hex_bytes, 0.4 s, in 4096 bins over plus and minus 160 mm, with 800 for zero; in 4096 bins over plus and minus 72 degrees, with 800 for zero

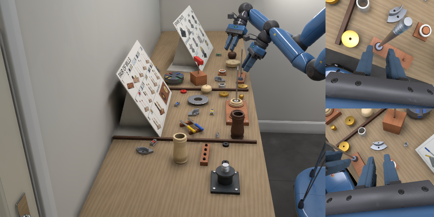R 315 649 1967, -43 72 -54, -78 0 62, 20. L 380 717 1855, -50 87 -3, -7 0 100, 30. Base. Camera 1614, -2 45 89, 100 4 0

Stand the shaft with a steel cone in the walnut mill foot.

800800800800800800CA58577F786B800800800C4C800800800
